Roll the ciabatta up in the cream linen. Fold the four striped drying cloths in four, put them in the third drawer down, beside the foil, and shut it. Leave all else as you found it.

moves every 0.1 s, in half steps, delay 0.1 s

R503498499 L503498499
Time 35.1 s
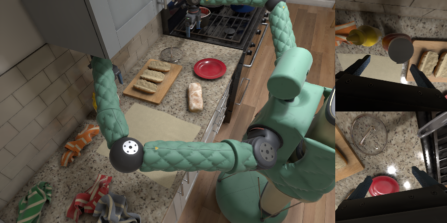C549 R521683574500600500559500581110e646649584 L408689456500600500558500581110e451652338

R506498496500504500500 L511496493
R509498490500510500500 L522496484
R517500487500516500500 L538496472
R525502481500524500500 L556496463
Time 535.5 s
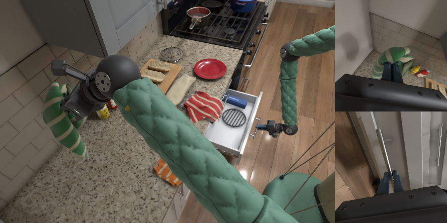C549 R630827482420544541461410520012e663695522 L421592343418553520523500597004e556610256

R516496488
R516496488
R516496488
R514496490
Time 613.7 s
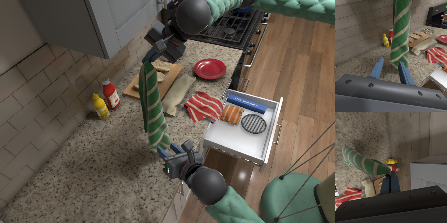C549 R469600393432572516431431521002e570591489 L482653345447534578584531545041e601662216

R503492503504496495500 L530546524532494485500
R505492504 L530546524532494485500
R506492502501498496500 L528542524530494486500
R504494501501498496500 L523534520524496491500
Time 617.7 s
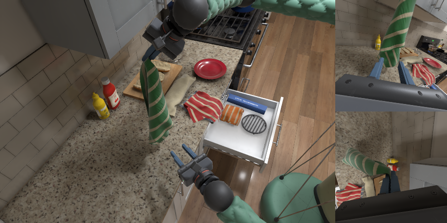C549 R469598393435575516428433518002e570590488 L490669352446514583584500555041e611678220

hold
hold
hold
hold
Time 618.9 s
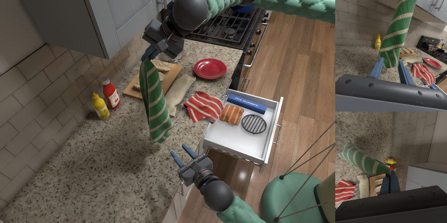C549 R468598393434573515426433499002e571588490 L490669352446514583584500555041e611678220

R499496504523472499500
R499494504521472498500
R497494503521472498500
R497494503521470498500
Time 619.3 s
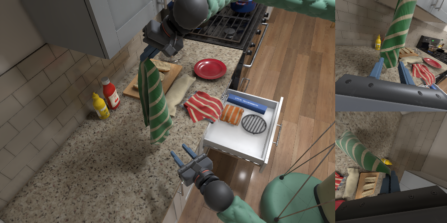C549 R467597394432572512428436472002e572584491 L490669352446514583584500555041e611678220

R499496504521470498500
R498494506521472498500
R499494504523472499500 L505496504
R499494504523472499500
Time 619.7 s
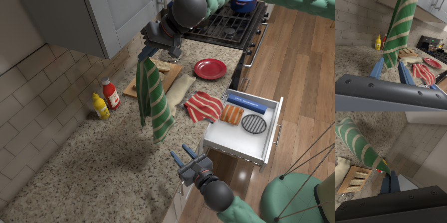C549 R466597394430571510436444447002e573581493 L490669352446514583584500555041e611678220

R499494504521472498500
R497494503523472499500
R497494503525472502500
R497494501523474501500e498490493
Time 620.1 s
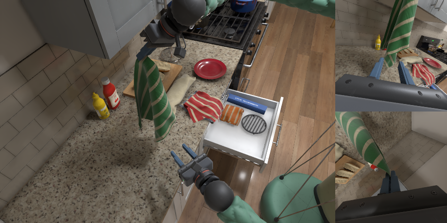C549 R464597394429570507450457425002e575579494 L490669352446514583584500555041e611678220

R497494503523474501500
R497494503525472502500
R499494504525472500500
R499494504523472499500
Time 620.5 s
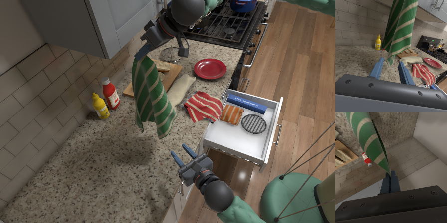C549 R463596394427568505467472410002e576575495 L490669352446514583584500555041e611678220

R497494503523474501500
R497494503523474501500
R497494501523474501500
R497496501521476500500
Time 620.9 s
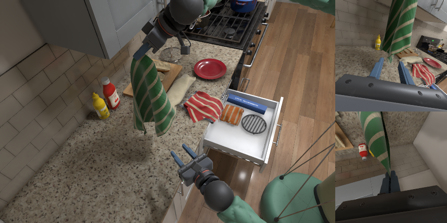C549 R462595394426568503486488402002e577573495 L490669352446514583584500555041e611678220

R499496502516482501500
R501494503510486501500
R503496503506492500500
R503496503
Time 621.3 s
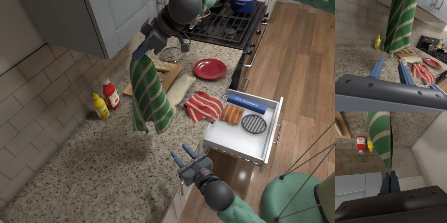C549 R461595394426567501499500400002e577572496 L490669352446514583584500555041e611678220

hold
hold
hold
hold
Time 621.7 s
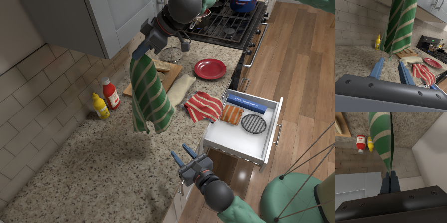C549 R461595394426567501499500400002e577572496 L490669352446514583584500555041e611678220

hold
hold
hold
hold
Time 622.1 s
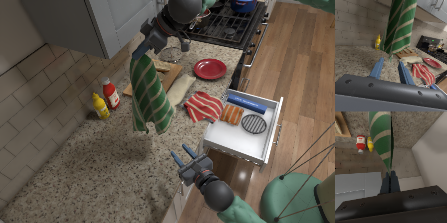C549 R461595394426567501499500400002e577572496 L490669352446514583584500555041e611678220

hold
hold
hold
hold
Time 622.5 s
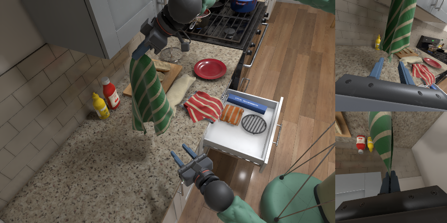C549 R461595394426567501499500400002e577572496 L490669352446514583584500555041e611678220

hold
hold
hold
hold
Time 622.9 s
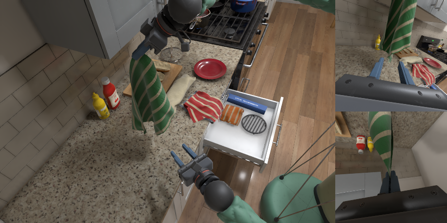C549 R461595394426567501499500400002e577572496 L490669352446514583584500555041e611678220

hold
hold
hold
hold
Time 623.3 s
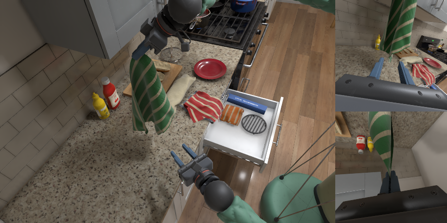C549 R461595394426567501499500400002e577572496 L490669352446514583584500555041e611678220

hold
hold
hold
hold
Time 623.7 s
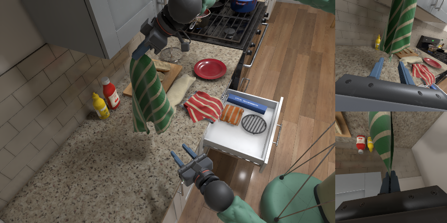C549 R461595394426567501499500400002e577572496 L490669352446514583584500555041e611678220

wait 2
R505496504496504499500
R505496504492510498500
R505498504487516494500
R505498504484520491500e485508476
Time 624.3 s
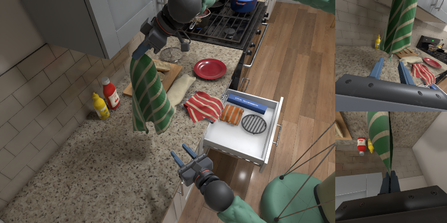C549 R461595395428569502492494400002e576573495 L490669352446514583584500555041e611678220

R505498504480524489500
R507496504478526489500
R507498504480526489500
R507498504480526489500
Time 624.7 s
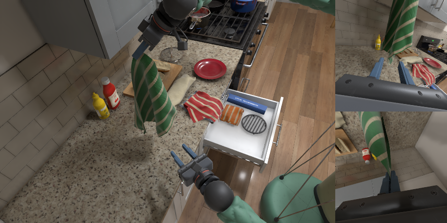C549 R462595395434575504473481406002e575573492 L490669352446514583584500555041e611678220

R507498504478526489500
R507496504478526491500
R507496504478528491500
R507496504480526489500e486508477
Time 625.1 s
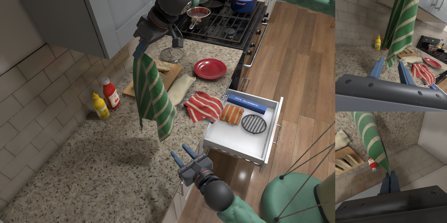C549 R463595395441581504453469417002e573575491 L490669352446514583584500555041e611678220

R508498502480526489500
R508496502478528489500
R508496502480528489500
R508496502482528492500
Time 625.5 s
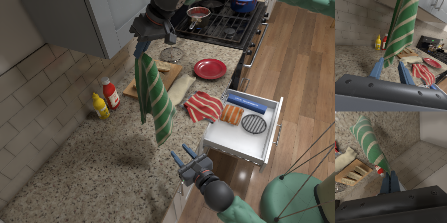C549 R463595395449586502435463434002e572576489 L490669352446514583584500555041e611678220

R507498504483528493500
R504496506485530493500
R504496506485532493500
R507496504485532493500e487504475
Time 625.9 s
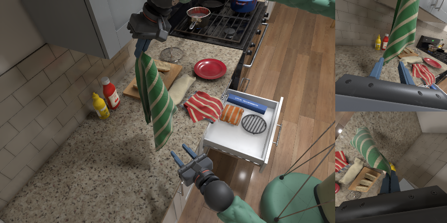C549 R464595396454589503420460456002e571577487 L490669352446514583584500555041e611678220

R507496504487532494500
R507494504487532494500 L503496503
R507496504485530493500
R507496504485532493500
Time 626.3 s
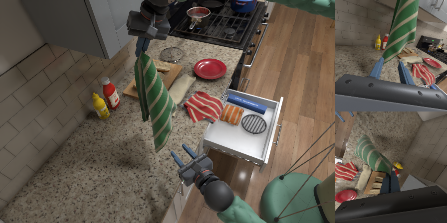C549 R465595396460591504410461480002e570577485 L490669352446514583584500555041e611678220

R506496506487532494500
R507496504488532492500
R507496504485532493500
R505496504485532493500e492504480
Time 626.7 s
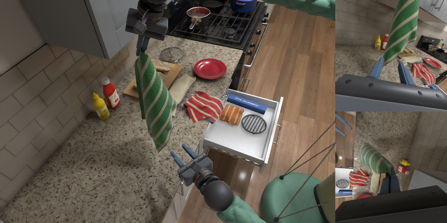C549 R465595397465594504406465507002e569578483 L490669352446514583584500555041e611678220

R505496504485530493500
R508494502485530493500
R508496502485532493500
R506498502487532494500
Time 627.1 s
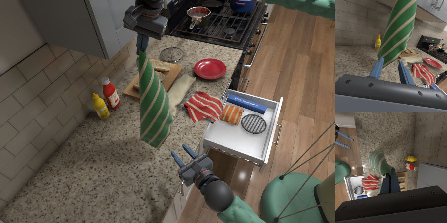C549 R466595397471596501409472532002e569579482 L490669352446514583584500555041e611678220

R505498504489532494500
R505498504490534497500
R506496502490534499500
R506496502490534497500
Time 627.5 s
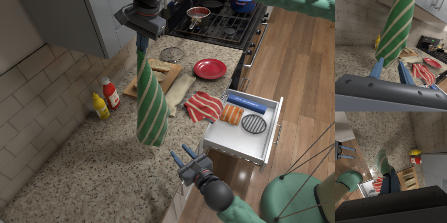C549 R466595397474596500420478556002e568580482 L490669352446514583584500555041e611678220

R505496504490534497500
R503498503492534499500
R503496505492534499500e492502480
R505496504490532497500
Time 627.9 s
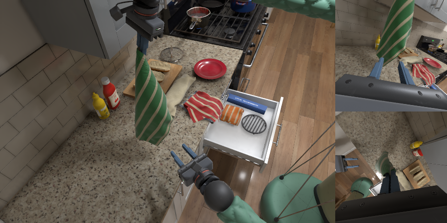C549 R466595397475597501437483576002e568580481 L490669352446514583584500555041e611678220

R505496504490534497500
R505498504492534498500
R505496504492534498500
R505496504490534499500
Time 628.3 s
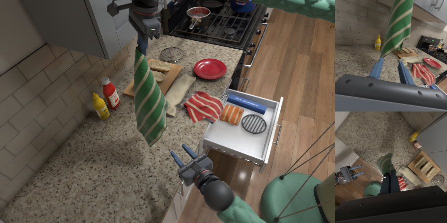C549 R467595397478598500461491591002e567581480 L490669352446514583584500555041e611678220

R503496503490534499500
R503498503492534498500e490504478
R504498501492532498500
R506496502492530499500
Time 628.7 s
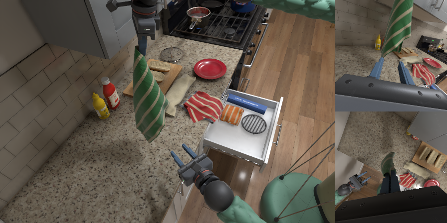C549 R467595397479598500482496598002e567582480 L490669352446514583584500555041e611678220

R506498502494524500500
R503498503496516499500
hold
R503496503498502499500
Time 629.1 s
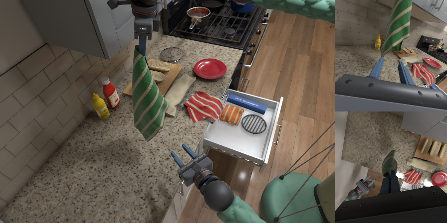C549 R467595397480598499495500600002e567582480 L490669352446514583584500555041e611678220

hold
hold
hold
hold
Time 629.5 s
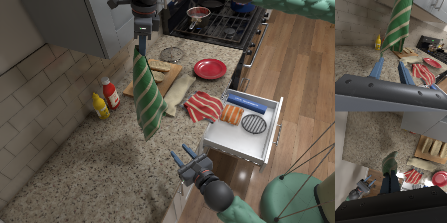C549 R467595397480598499495500600002e567582480 L490669352446514583584500555041e611678220

hold
hold
hold
hold
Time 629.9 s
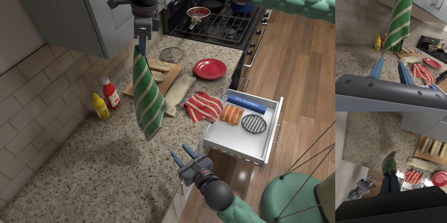C549 R467595397480598499495500600002e567582480 L490669352446514583584500555041e611678220

hold
hold
hold
hold
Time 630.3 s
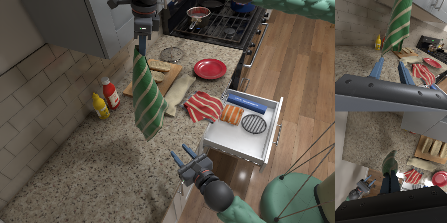C549 R467595397480598499495500600002e567582480 L490669352446514583584500555041e611678220

hold
hold
hold
hold
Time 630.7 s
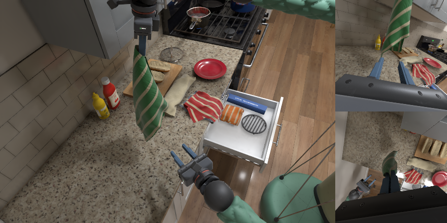C549 R467595397480598499495500600002e567582480 L490669352446514583584500555041e611678220

hold
hold
hold
hold
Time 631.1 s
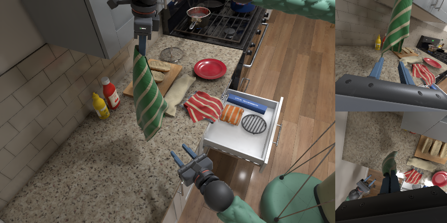C549 R467595397480598499495500600002e567582480 L490669352446514583584500555041e611678220

hold
hold
hold
hold
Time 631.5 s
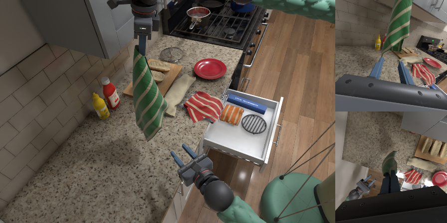C549 R467595397480598499495500600002e567582480 L490669352446514583584500555041e611678220

hold
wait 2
Le483484501
Le476464490
Le475460488
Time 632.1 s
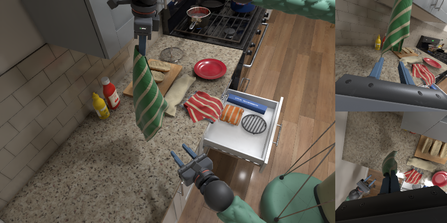C549 R467595397480598499495500600002e567582480 L490669353446514583584500555041e610673218

Le473462491
Le475462492
L505494504e475462494
R503496499 L506496506500498500497e479474500
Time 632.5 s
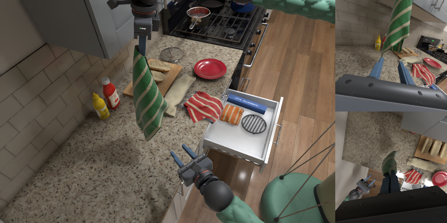C549 R467595397480598499495500600002e567582480 L490669352446514583584500555041e606664214

R498496493 L506502508500494500500e485494508
R495496484 L506506514500490500500e493526523
R491498476 L504508520500486500500e511574545
R486498470 L502508520500482500500e522600562
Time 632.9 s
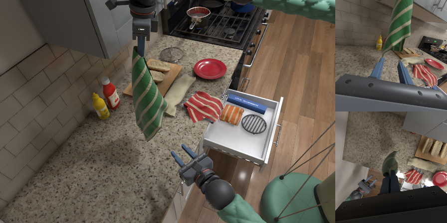C549 R465595395480598499495500600002e565582476 L490670354441514580581500559038e608671217

R483496467 L498512520501478503500e529616581
R481496460 L493514523501472503500e535632606
R479496460 L488514524501470503500e538632625
R481498456 L486514525501470503500
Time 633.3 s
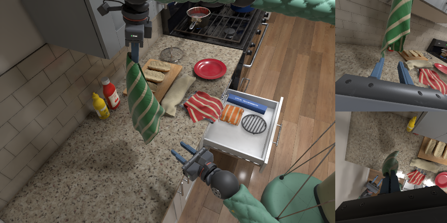C549 R461595386480598499495500600002e562580466 L489673358428513568569500572038e618698238

R482498458 L483512522501470503500
R481496460 L481510521501468503500
R481496460e486490426 L476510522501468503500
R483496461 L472508522501466503500
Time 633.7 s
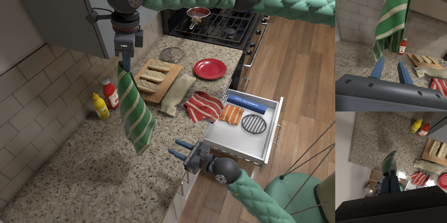C549 R456595377480598499495500600002e560579454 L484677362414511551551500586038e626718267

R483494461 L467506523501464503500
R482498463 L464504526501466504500
R483498467 L460502527499466504500
R485498468 L456502526499466502500
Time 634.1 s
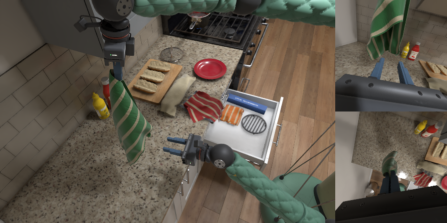C549 R451595368480598499495500600002e558577443 L476679366404509528528500596038e632727303

R490496474 L460498525501472503500e492492649
R494496479 L472496521501480503500e485486598
R497496489 L483494513499488502500e482486555
Le484490524
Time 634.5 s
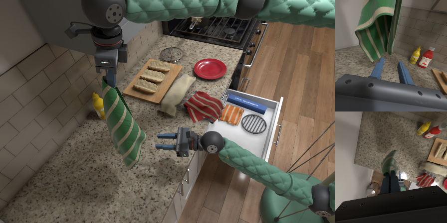C549 R448595363480598499495500600002e558576436 L468680370401508510510499600038e632726325

hold
hold
hold
hold
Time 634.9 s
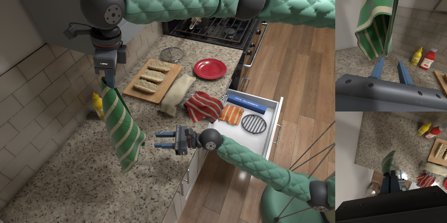C549 R448595363480598499495500600002e558576436 L468680370401508509509500600038e632726326

hold
hold
hold
hold
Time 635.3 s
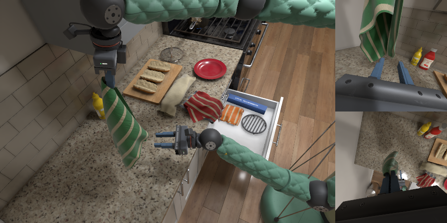C549 R448595363480598499495500600002e558576436 L468680370401508509509500600038e632726326

L503498497
hold
hold
L502496501
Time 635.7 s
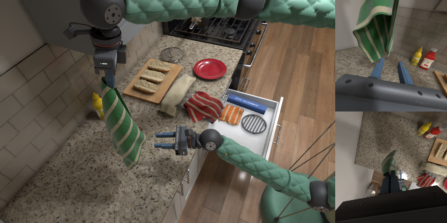C549 R448595363480598499495500600002e558576436 L468680370401508509509500600038e632726326

hold
hold
hold
hold
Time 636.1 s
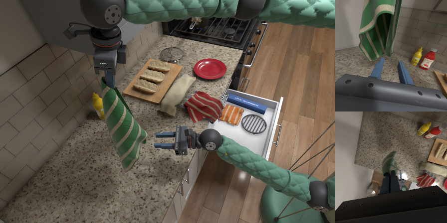C549 R448595363480598499495500600002e558576436 L468680370401508509509500600038e632726326

hold
hold
hold
hold
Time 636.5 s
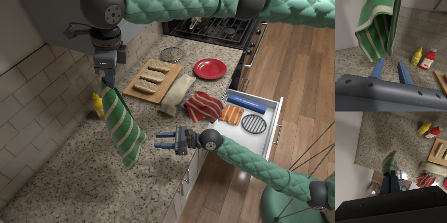C549 R448595363480598499495500600002e558576436 L468680370401508509509500600038e632726326

hold
hold
hold
hold
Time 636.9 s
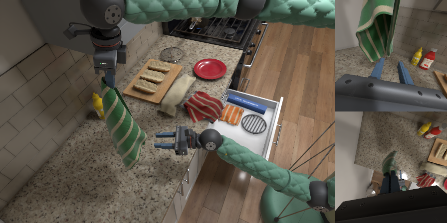C549 R448595363480598499495500600002e558576436 L468680370401508509509500600038e632726326

hold
hold
hold
hold
